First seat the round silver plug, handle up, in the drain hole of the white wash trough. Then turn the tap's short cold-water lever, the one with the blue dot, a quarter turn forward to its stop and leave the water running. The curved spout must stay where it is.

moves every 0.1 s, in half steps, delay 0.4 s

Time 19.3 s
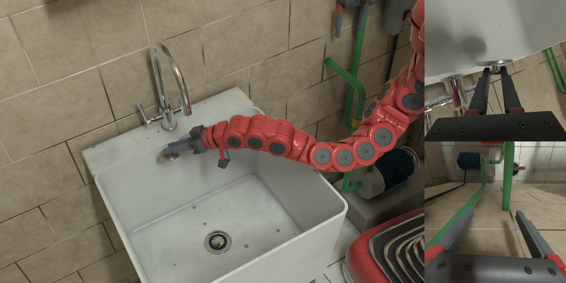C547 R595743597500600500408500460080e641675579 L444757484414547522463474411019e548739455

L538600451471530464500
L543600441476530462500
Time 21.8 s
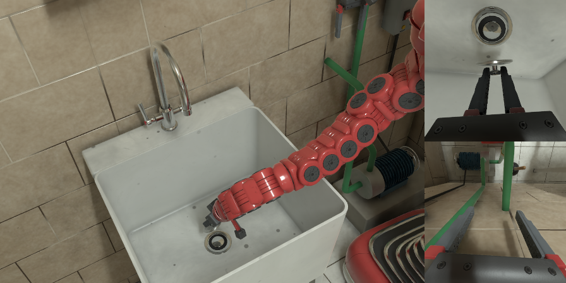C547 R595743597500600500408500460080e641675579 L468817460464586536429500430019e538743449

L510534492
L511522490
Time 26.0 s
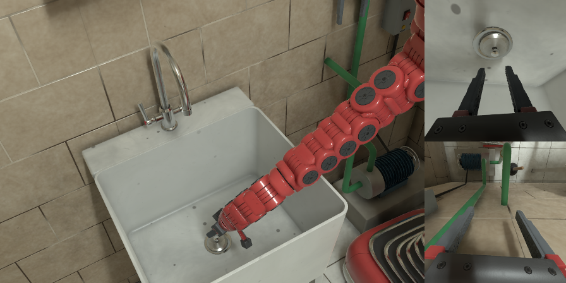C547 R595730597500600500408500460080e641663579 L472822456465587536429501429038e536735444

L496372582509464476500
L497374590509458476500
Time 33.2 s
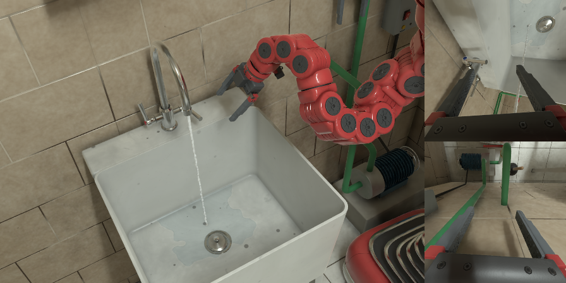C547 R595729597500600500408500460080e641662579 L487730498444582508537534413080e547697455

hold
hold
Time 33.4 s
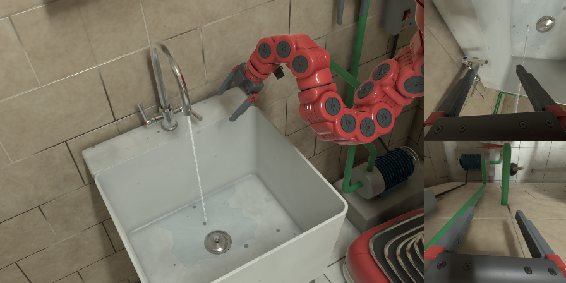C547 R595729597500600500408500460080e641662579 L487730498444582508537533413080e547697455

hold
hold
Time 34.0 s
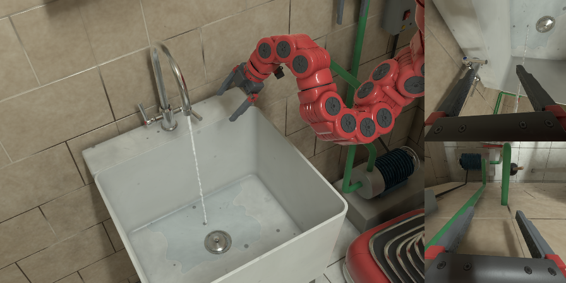C547 R595729597500600500408500460080e641662579 L487730498444582508537533413080e547697455

hold
hold
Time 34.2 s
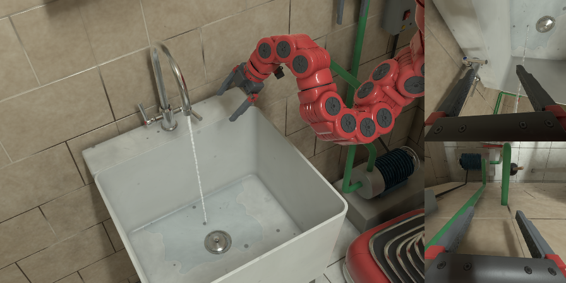C547 R595729597500600500408500460080e641662579 L487730498444582508537533413080e547697455

done
